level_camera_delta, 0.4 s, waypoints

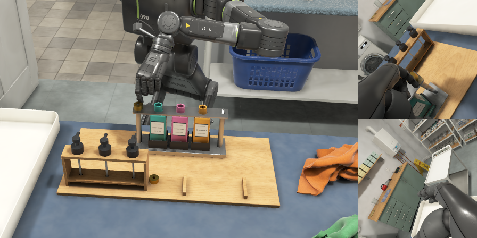R -408 396 1276, 15 18 -97, -98 17 -12, 96, tips 15 -12 123, 21 106 124, 4 106 125, -13 107 122, -28 104 102. L -76 762 1176, 0 100 -1, 47 1 88, 41, tips 15 -6 124, 15 -81 125, 7 -44 74, -10 -41 66, -21 -39 60. Base. Camera 933, 2 59 81, 100 -3 0

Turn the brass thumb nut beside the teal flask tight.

R501500501 L508499478500500500504t500499500i500492500m500500500r500500499l500500500 B500500500
